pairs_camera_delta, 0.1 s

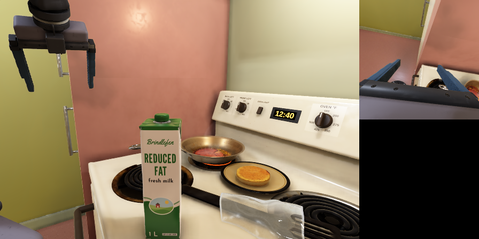R -316 -96 522, -30 64 71, 86 -14 49, 128. Camera 299, -1 -98 -20

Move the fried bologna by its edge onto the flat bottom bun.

noop
